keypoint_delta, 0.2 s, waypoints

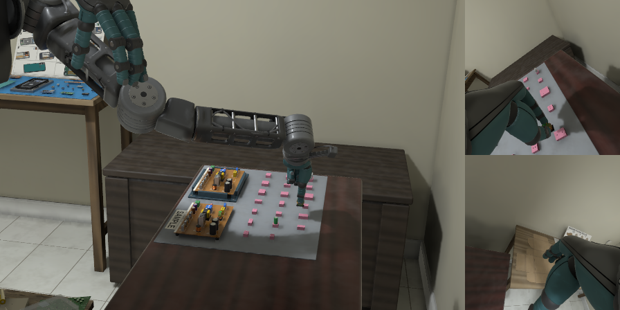R -159 175 814, 0 100 0, 78 0 -62, 96, tips 15 -12 123, 21 106 124, 4 106 125, -13 107 122. L 184 633 1457, 0 100 0, -13 0 -99, 0, tips 15 -36 124, 17 -55 126, 6 -44 63, -10 -42 56. Base. Camera 682, 1 34 94, 100 -2 0

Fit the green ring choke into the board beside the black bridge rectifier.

R500500500t500500500 L473490530506500495496500504t501492497i501509497m500499499r500499499 B500500500
